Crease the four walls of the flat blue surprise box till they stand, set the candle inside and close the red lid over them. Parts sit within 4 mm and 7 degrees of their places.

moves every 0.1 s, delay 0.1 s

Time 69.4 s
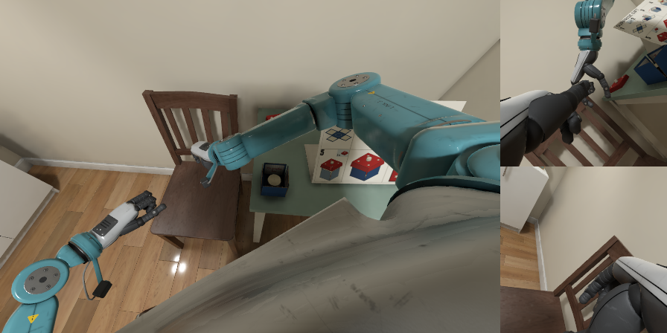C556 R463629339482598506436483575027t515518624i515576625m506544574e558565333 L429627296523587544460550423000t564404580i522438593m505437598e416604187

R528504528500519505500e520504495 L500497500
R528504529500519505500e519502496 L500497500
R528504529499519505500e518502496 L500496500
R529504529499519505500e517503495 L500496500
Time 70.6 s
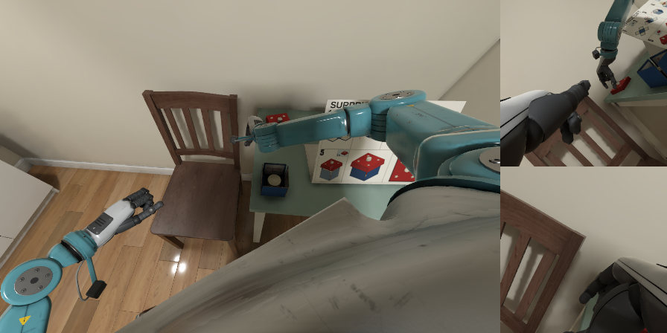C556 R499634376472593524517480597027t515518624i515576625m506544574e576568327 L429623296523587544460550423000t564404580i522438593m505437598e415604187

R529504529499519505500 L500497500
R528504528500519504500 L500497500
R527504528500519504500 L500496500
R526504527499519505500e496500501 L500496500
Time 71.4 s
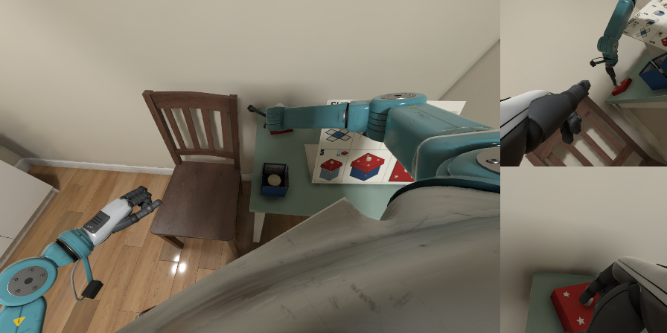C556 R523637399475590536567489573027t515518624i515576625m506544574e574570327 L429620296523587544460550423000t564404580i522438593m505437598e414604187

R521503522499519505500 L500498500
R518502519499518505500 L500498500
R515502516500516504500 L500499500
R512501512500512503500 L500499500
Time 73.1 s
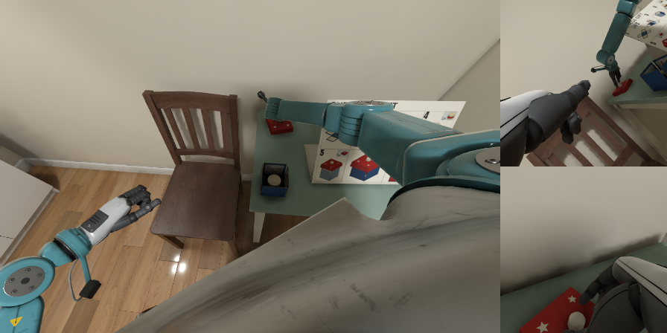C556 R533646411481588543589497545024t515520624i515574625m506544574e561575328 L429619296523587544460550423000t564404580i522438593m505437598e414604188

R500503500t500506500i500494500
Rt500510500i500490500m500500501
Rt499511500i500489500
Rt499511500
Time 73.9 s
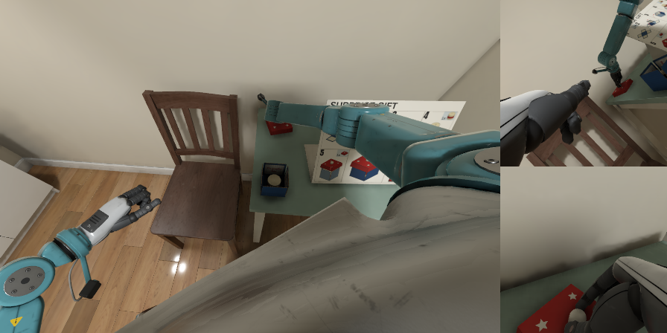C556 R533647411482588543589497545007t515530624i516561625m506544574e560575327 L429619296523587544460550423000t564404580i522438593m505437598e414604188

R500493500i501489497m500500497
R500488500t501513497m500500497
R500485496500498500500m500500497
R499484488500493500500i502489496m500500497e527489501
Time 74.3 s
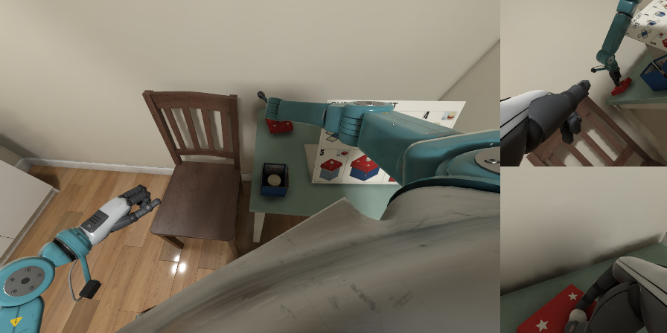C556 R533643411481588543589497546006t515531624i515561625m506544570e564574328 L429619296523587544460550423000t564404580i522438593m505437598e414604188

R498483479500488500500
R497484472500484500500m500500497
R496484466499481500500
R495484462499480500500m500500497
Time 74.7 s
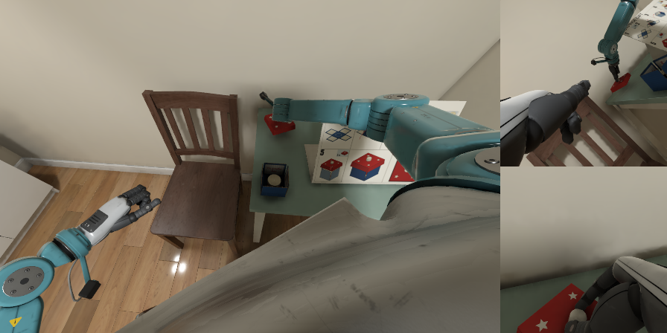C556 R531636399473588538577496564006t515531624i516561625m506544567e580568325 L429619296523587544460550423000t564404580i522438593m505437598e414604188

R495484459499480501500
R494485456500480501500m500500497
R493485455500480500500
R493485454499481500500
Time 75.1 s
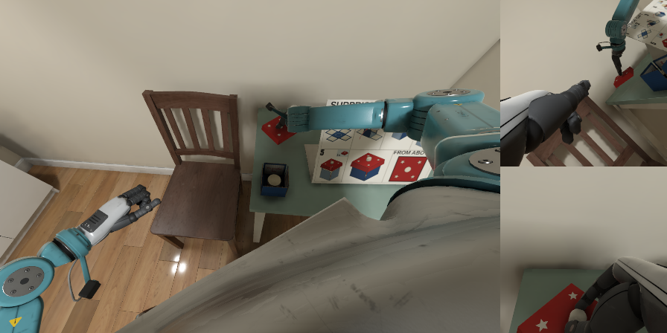C556 R528629381463588529556496583006t515531624i516561625m507544563e594562320 L429619296523587544460550423000t564404580i522438593m505437598e414604188

R493486454499481500500e524482487
R493488454499480500500e522481487
R493489455500480500500e520483487
R493492455500480500500 L500500500
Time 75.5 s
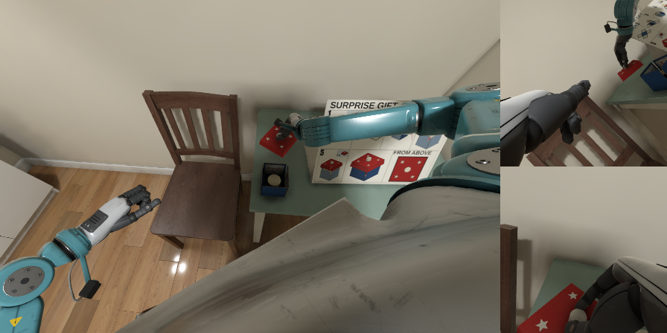C556 R525623362457588518531496595006t515531624i516561625m507544563e604555314 L429619296523587544460550423000t564404580i522438593m505437598e414604188

R493494456499480500500
R493495459499480501500
R494497462499481501500
R495498465500481500500
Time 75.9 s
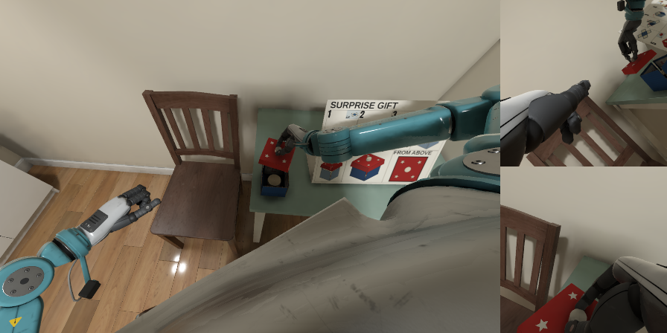C556 R522621344453588504503497600006t515531624i516561625m507544563e610550309 L429619296523587544460550423000t564404580i522438593m505437598e414604188

R495499469500482500500
R496500475499485500500
R497500484499490500500
R499500492
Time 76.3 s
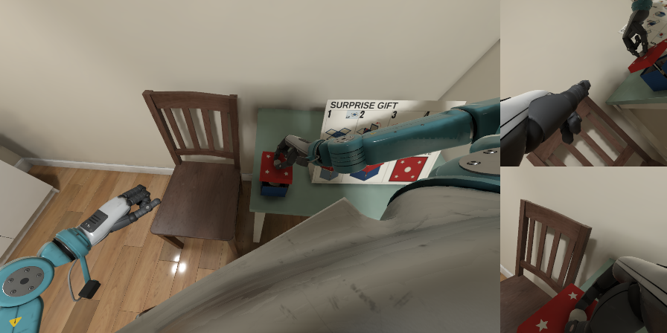C556 R520621333454588494482497598006t515531624i516561625m507544563e612547306 L429619296523587544460550423000t564404580i522438593m505437598e414604188

hold
R500500500
hold
R500501501
R499504501499500500500
R499507502498500500500
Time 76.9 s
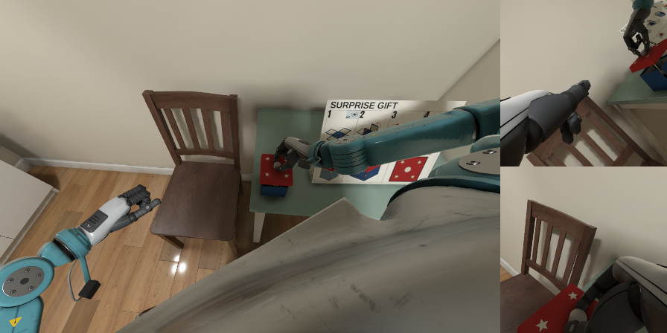C556 R520621332454588493481497598006t515531624i516561625m507544563e612547306 L429619296523587544460550423000t564404580i522438593m505437598e414604188

R499510501
R500512500
R500512500
R500511500
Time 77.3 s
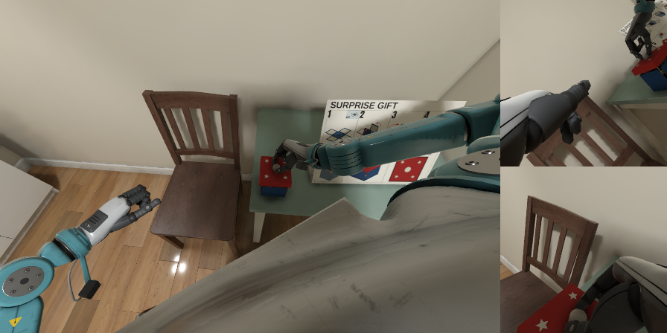C556 R520625333454588492481499598006t515531624i516561625m507544563e611550307 L429619296523587544460550423000t564404580i522438593m505437598e414604188

R500511500
R500510500
R500509500
R500508500t502509498i501492498m500501500
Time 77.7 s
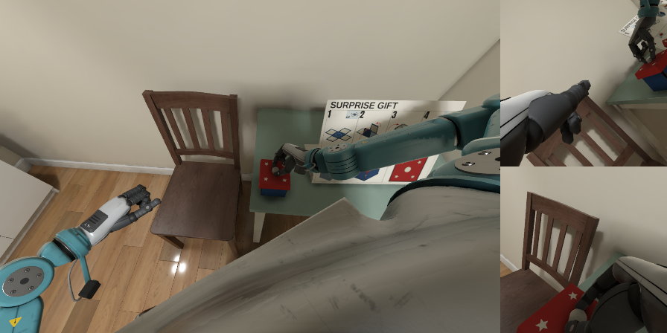C556 R520630333454588492481499598006t515531624i516561625m507544563e610552308 L429619296523587544460550423000t564404580i522438593m505437598e414604188

R500507500t500503499i500497499
R500505500t500499500i500501500m500499500
R500502500i500501500m500499500
Rt500498500i500502500
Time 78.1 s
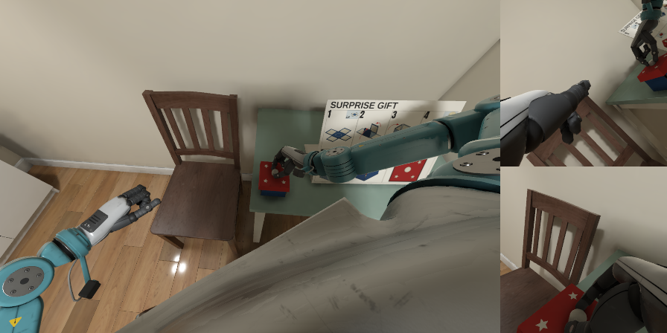C556 R520632333454588492481499598009t515529624i516562625m507544563e609554308 L429619296523587544460550423000t564404580i522438593m505437598e414604188

Rt500498500i500502500
R500499500t500494500i500506500m500500502
Rt500491500i500510500m500500504
Rt500493500m500500508
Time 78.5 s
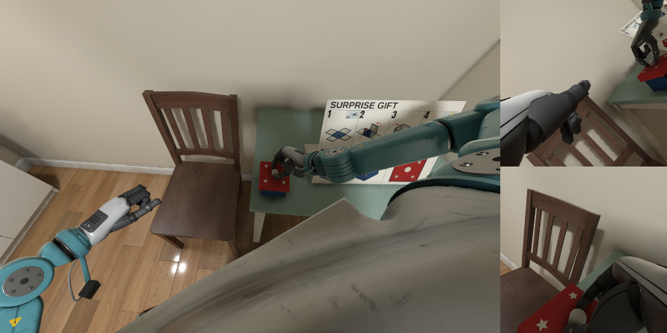C556 R520632333454588492481499598017t515524624i516568625m507544565e609553308 L429619296523587544460550423000t564404580i522438593m505437598e414604188

Rm500499507
Rm500500506
hold
Rm500501502
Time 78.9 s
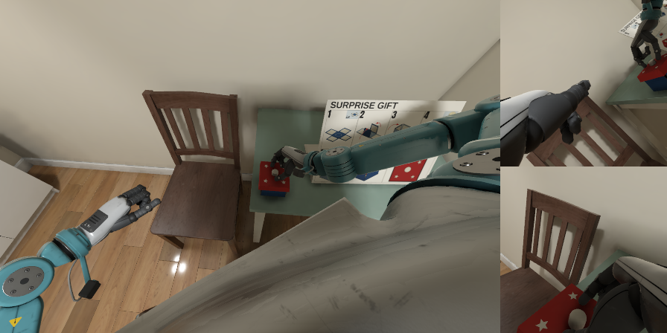C556 R520632333454588492481499598023t515520624i516573625m507543573e609553308 L429619296523587544460550423000t564404580i522438593m505437598e414604188

R500498500
R500494500
R500488500
R500482500
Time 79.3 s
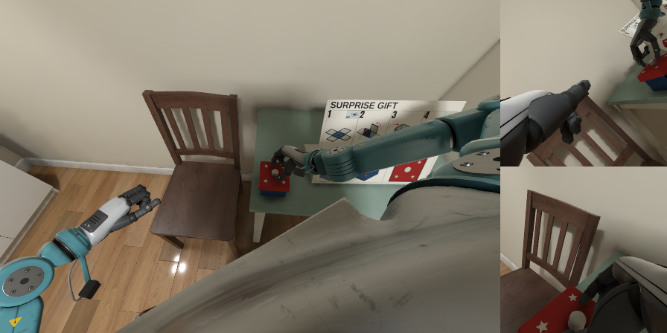C556 R520630333454588492481499598024t515520624i516573625m507544574e610552308 L429619296523587544460550423000t564404580i522438593m505437598e414604188

R500478500
R507477500
R520479500
R532482500
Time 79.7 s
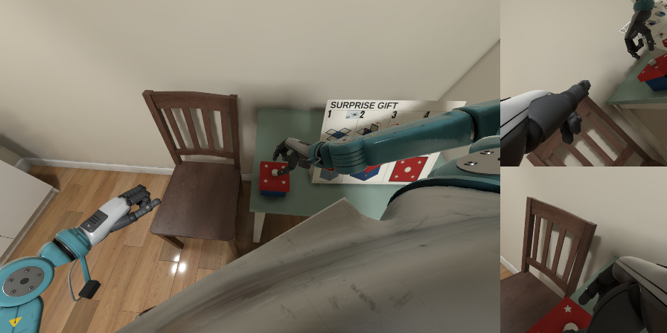C556 R523620333454588492481499598024t515520624i516573625m507544574e614544304 L429619296523587544460550423000t564404580i522438593m505437598e414604188

R539485499
R539487498
R535489497e513470469
R525492497e508480477
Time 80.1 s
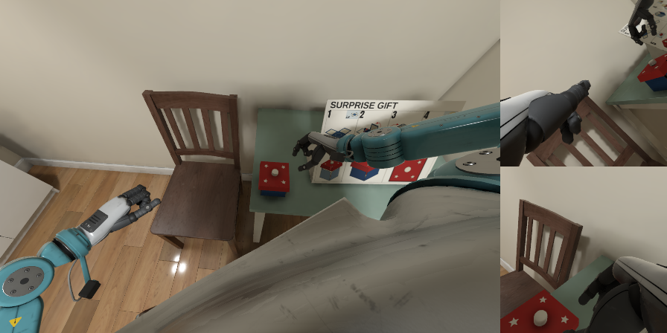C556 R539615332454588492481499598024t515520624i516573625m507544574e620529292 L429619296523587544460550423000t564404580i522438593m505437598e414604188

R512496498e504491488
R504500499
hold
hold
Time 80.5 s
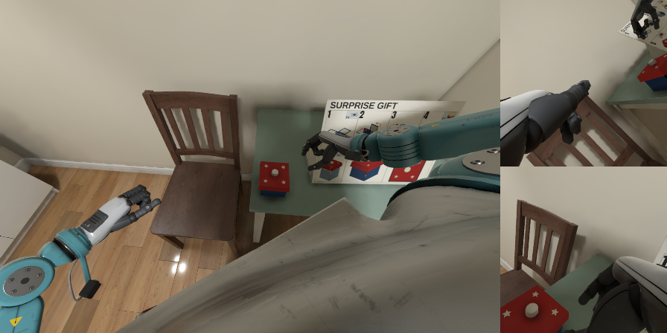C556 R542614331454588492481499598024t515520624i516573625m507544574e621527288 L429619296523587544460550423000t564404580i522438593m505437598e414604188

hold
hold
hold
hold
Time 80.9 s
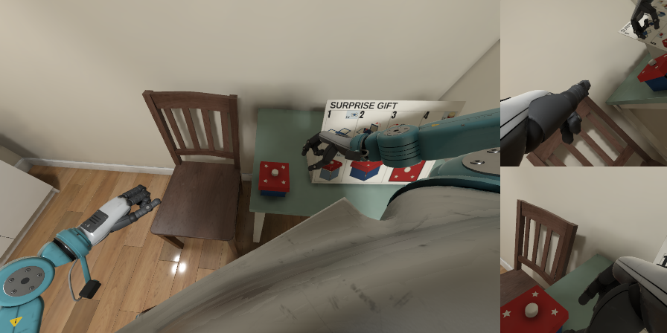C556 R542614331454588492481499598024t515520624i516573625m507544574e621527289 L429619296523587544460550423000t564404580i522438593m505437598e414604188

hold
hold
hold
hold
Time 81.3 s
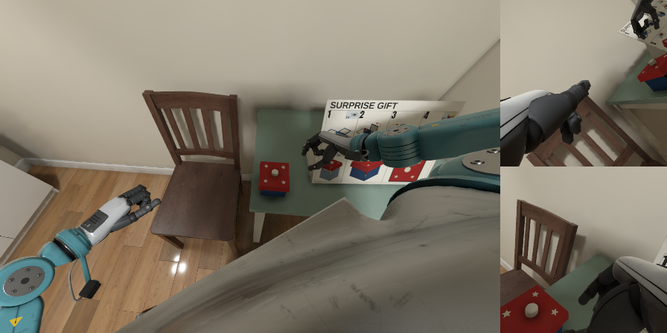C556 R542614331454588492481499598024t515520624i516573625m507544574e621527289 L429619296523587544460550423000t564404580i522438593m505437598e414604188

done
